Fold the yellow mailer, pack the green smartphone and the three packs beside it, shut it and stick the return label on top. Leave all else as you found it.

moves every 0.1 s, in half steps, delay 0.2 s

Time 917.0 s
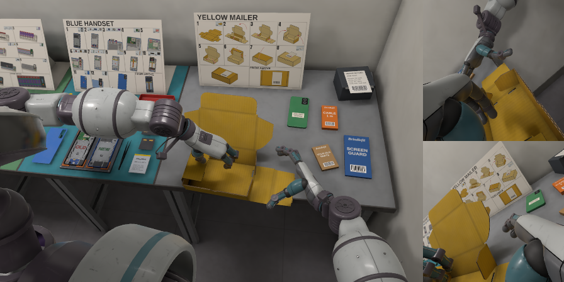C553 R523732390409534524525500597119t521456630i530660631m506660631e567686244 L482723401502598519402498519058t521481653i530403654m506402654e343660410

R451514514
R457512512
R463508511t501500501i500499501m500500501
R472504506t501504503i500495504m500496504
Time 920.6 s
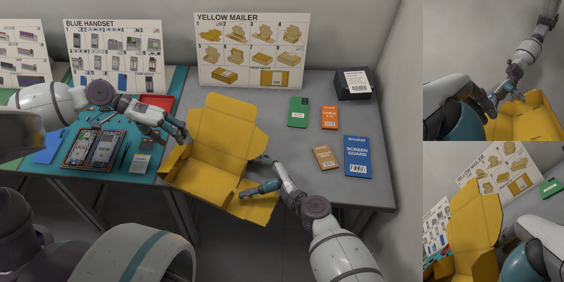C553 R510734393409534524525500597115t521491653i530625655m506626654e566688246 L448706412541591488412542523056t521480653i530404654m506404654e300661389

R529498483e505488486 L502502482501484506500t500494500i500505500m500505500
R548496470t500503500i500498500m500498500e508480473 L507502467499472512500t500491500i500508500m500509500
R547492464500498496500t500506500i500494500m500494500 L509500463499468514500t500495500i500505500m500505500
R539486467501494492500t500509500i500491500m500491500 L509500463501470512500t500496500i500504500m500505500
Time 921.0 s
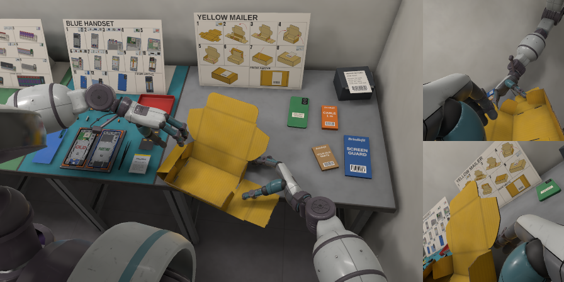C553 R515734389409534524525500597113t522491653i530625655m506626654e567686243 L449707409537593492408538512046t521475653i530409654m506409654e298656389

R526480474503488486500t500510500i500490500m500490500 L507500465501470512500t500497500i500504500m500503500
R512478479502484478500t500511500i500490500m500490500 L507504465499470512500t500500499i500499500m500501500
R502474482504482474500t500511500i500490500m500489500 L509504465499468512500t501488498i500507499m500504499
R498474482504480472500t500511500i500490500m500489500 L511502463499466512500t500498500i500502500m500501500
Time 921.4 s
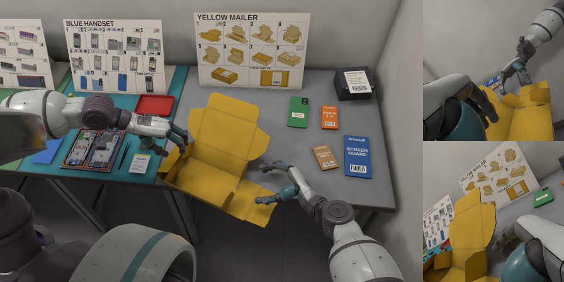C553 R521730383412544518518496598089t522503653i530612655m506614654e572677240 L451708401529596500405528491037t521471653i530413654m506414654e297654390

R496472480503480470500t500511500i500489500m500489500 L511502463499466514500t500492499i500505499m500503499
R498472482505480469500t500510500i500489500m500489500 L511502463499466514500t499504501i500498501m500499501
R499474486505478469500t500510500i500489500m500489500 L511504465499464514500
R497476490506476471500t500509500i500489500m500489500 L511508469499464512500
